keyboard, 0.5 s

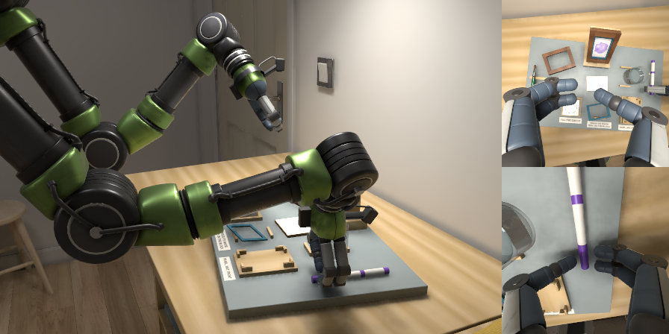R 117 431 719, 0 100 0, 19 0 -98, 22, tips 0 -20 129, 12 19 131, -12 19 131. L 54 231 989, 49 87 9, 18 0 -98, 22, tips 0 20 129, 12 -18 131, -12 -18 131. Base. Camera 1310, -1 30 95, 100 2 0

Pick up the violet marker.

R> f6
